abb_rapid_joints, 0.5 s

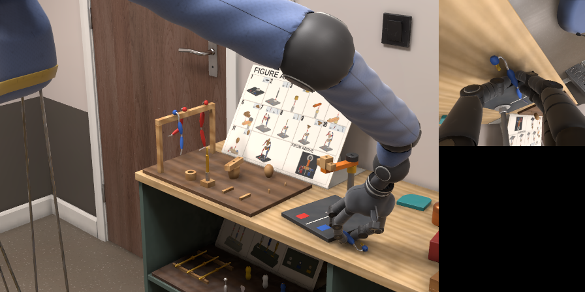R joints 23 71 -54 80 -42 15 -34, 626 -626 28, 26 44 -86, -58 78 23, 12, tips 0 -14 177, 15 15 180, -15 27 178. Torso joints 920. Base. Camera -769 -1289 825, 75 56 -35, 60 -80 -1
MoveAbsJ [22.8,71.1,-54.2,79.7,-42.4,14.8,-34.4], vmax, fine, tool0;
g_MoveTo 12.3;
Set_thumb [0.0,-13.7,177.2];
Set_index [15.2,15.3,180.4];
Set_middle [-15.2,26.9,178.0];
Set_torso [920.0];
Set_base [0.0,0.0,0.0];

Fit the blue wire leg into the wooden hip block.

MoveAbsJ [22.7,72.1,-53.8,81.1,-42.4,14.6,-33.7], vmax, fine, tool0;
g_MoveTo 0.0;
Set_thumb [0.0,-11.1,174.9];
Set_index [15.2,7.7,178.7];
Set_middle [-15.2,27.1,177.9];
